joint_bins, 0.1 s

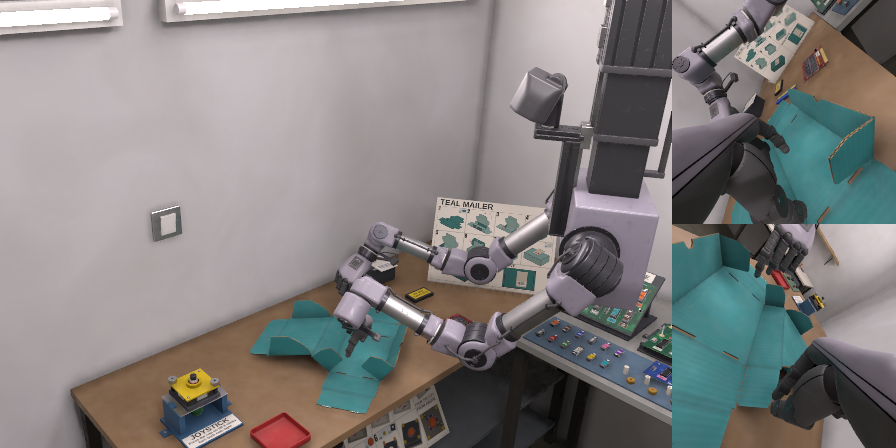R joints 39 -2 68 30 -79 -73, 671 -169 80, 28 -6 -96, 33 94 4, 0, tips 15 35 125, 21 49 125, 5 43 74, -11 40 66, -27 38 59. L joints 33 -7 81 38 -101 -89, 582 86 89, 25 -13 -96, 16 98 -9, 41, tips 15 -8 124, 24 -85 126, 5 -43 74, -11 -40 66, -27 -38 59. Torso joints 539. Base. Camera 229 1567 1119, 25 -88 -40, -96 -28 2

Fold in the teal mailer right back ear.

128 129 128 128 128 128 0 128 129 129 128 128 128 128 128 128 128 128 128 128 128 128 128 127 128 128 128 128 110 128 128 128 128 128 128 128 128 128 128 128 128 128 128 128 128 128 129 128
